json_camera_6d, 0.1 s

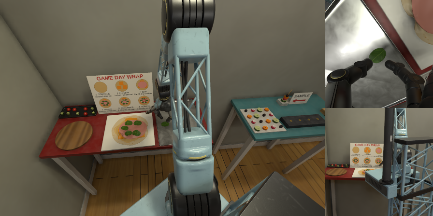R 15 69 1022, 3 72 70, -83 -37 42, 28, tips 0 -27 176, 30 125 157, 0 25 178, -30 124 157. Base. Camera 839, 0 -71 -71
{"arm": {"position": [0.015, 0.069, 1.022], "rotation": [-0.557, 0.590, -0.584, -0.830, -0.373, 0.415], "gripper": 0.028, "thumb": [0.000, -0.027, 0.176], "index": [0.030, 0.125, 0.157], "middle": [0.000, 0.025, 0.178], "ring": [-0.030, 0.124, 0.157]}, "base": [0.000, 0.000, 0.000]}

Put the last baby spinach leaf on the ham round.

{"arm": {"position": [0.014, 0.075, 1.029], "rotation": [-0.604, 0.567, -0.560, -0.797, -0.406, 0.448], "gripper": 0.029, "thumb": [0.000, -0.026, 0.176], "index": [0.030, 0.125, 0.157], "middle": [0.000, 0.026, 0.178], "ring": [-0.030, 0.125, 0.157]}, "base": [0.000, 0.000, 0.000]}
